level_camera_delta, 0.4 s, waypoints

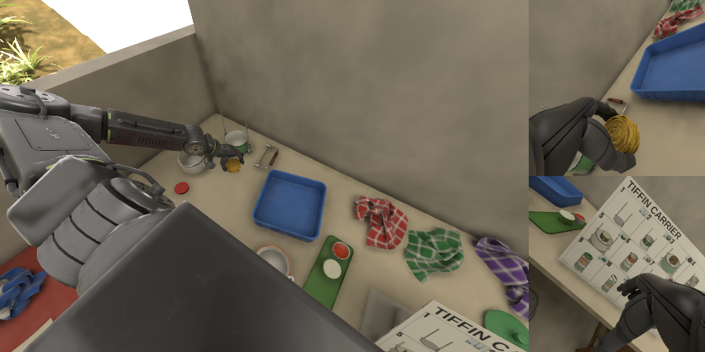R 333 558 -294, 0 100 0, 57 0 82, 81, tips 13 -10 103, 18 89 104, 3 90 105, -11 90 102, -24 88 86. L -124 546 432, 0 100 -1, -82 0 -57, 56, tips 13 -8 104, 19 -80 106, 5 -73 105, -8 -35 48, -18 -35 44. Base. Head 35 55. Camera 1474, 0 82 57, 100 0 0

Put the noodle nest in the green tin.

R500500500 L435504604500475500485t500493500i500500500m500506499r500501501l500501500 B500500500
